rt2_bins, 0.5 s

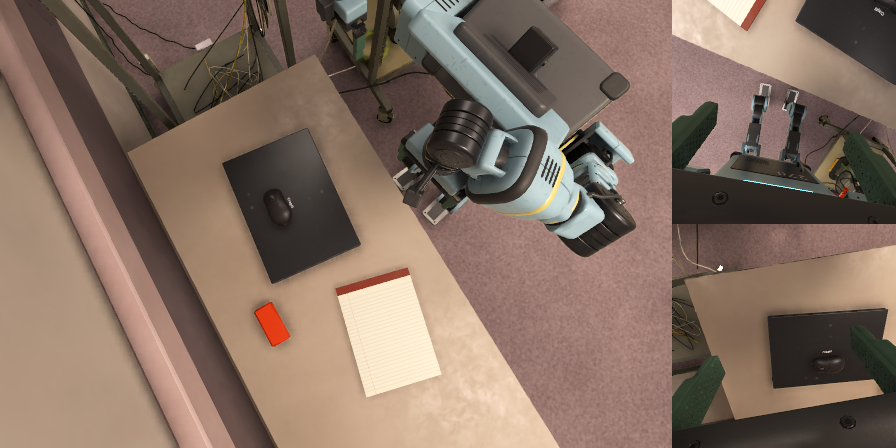R 333 -301 451, 2 9 -100, 10 99 9, 110. L 429 49 502, 0 0 -100, 0 -100 0, 110. Camera 692 103 1225, -11 -13 -98, -76 65 0

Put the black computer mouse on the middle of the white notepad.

0 138 93 126 170 129 84 0 128 128 128 128 128 128 0
